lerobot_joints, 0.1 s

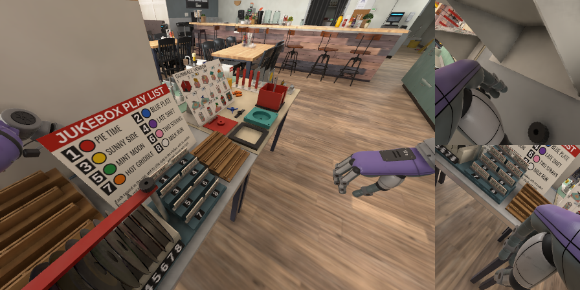R joints 76 87 -44 114 115 -65 -50, 416 -298 170, 0 1 -100, 34 94 1, 14, tips 16 32 125, 21 61 126, 4 61 126, -13 62 122. L joints 75 69 -39 62 107 -63 -74, 544 505 81, 15 9 -98, -67 74 -4, 96, tips 15 8 124, 21 -104 125, 4 -104 125, -12 -105 121. Torso joints 348. Base. Head 6 42. Camera 192 9 494, 73 8 -67, 11 -99 0
{"right_j1.pos": 76.0, "right_j2.pos": 86.5, "right_j3.pos": -43.6, "right_j4.pos": 113.7, "right_j5.pos": 115.4, "right_j6.pos": -65.3, "right_j7.pos": -49.7, "right_grip.pos": 15, "right_thumb_x.pos": 15.6, "right_thumb_y.pos": 32.2, "right_thumb_z.pos": 124.6, "right_index_x.pos": 21.3, "right_index_y.pos": 61.1, "right_index_z.pos": 125.5, "right_middle_x.pos": 3.6, "right_middle_y.pos": 61.2, "right_middle_z.pos": 125.6, "right_ring_x.pos": -12.5, "right_ring_y.pos": 61.8, "right_ring_z.pos": 121.7, "left_j1.pos": 74.6, "left_j2.pos": 69.1, "left_j3.pos": -39.1, "left_j4.pos": 61.8, "left_j5.pos": 107.3, "left_j6.pos": -63.2, "left_j7.pos": -73.7, "left_grip.pos": 100, "left_thumb_x.pos": 14.9, "left_thumb_y.pos": 7.5, "left_thumb_z.pos": 123.8, "left_index_x.pos": 21.2, "left_index_y.pos": -104.1, "left_index_z.pos": 124.7, "left_middle_x.pos": 4.3, "left_middle_y.pos": -104.2, "left_middle_z.pos": 125.0, "left_ring_x.pos": -12.0, "left_ring_y.pos": -104.7, "left_ring_z.pos": 121.4, "t1.pos": 348.3, "forward.pos": 0.0, "left.pos": 0.0, "turn_left.pos": 0.0, "pan.pos": 6.1, "tilt.pos": 42.4}

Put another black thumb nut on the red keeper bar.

{"right_j1.pos": 76.0, "right_j2.pos": 86.5, "right_j3.pos": -43.6, "right_j4.pos": 113.7, "right_j5.pos": 115.4, "right_j6.pos": -65.3, "right_j7.pos": -49.7, "right_grip.pos": 15, "right_thumb_x.pos": 15.5, "right_thumb_y.pos": 32.0, "right_thumb_z.pos": 124.6, "right_index_x.pos": 21.3, "right_index_y.pos": 60.8, "right_index_z.pos": 125.5, "right_middle_x.pos": 3.6, "right_middle_y.pos": 61.2, "right_middle_z.pos": 125.6, "right_ring_x.pos": -12.5, "right_ring_y.pos": 61.8, "right_ring_z.pos": 121.6, "left_j1.pos": 74.1, "left_j2.pos": 68.5, "left_j3.pos": -39.0, "left_j4.pos": 61.0, "left_j5.pos": 107.3, "left_j6.pos": -62.7, "left_j7.pos": -74.4, "left_grip.pos": 75, "left_thumb_x.pos": 14.9, "left_thumb_y.pos": -6.6, "left_thumb_z.pos": 124.3, "left_index_x.pos": 21.2, "left_index_y.pos": -91.7, "left_index_z.pos": 125.3, "left_middle_x.pos": 4.3, "left_middle_y.pos": -90.9, "left_middle_z.pos": 125.0, "left_ring_x.pos": -12.1, "left_ring_y.pos": -91.4, "left_ring_z.pos": 121.3, "t1.pos": 348.3, "forward.pos": 0.0, "left.pos": 0.0, "turn_left.pos": 0.0, "pan.pos": 6.1, "tilt.pos": 42.3}
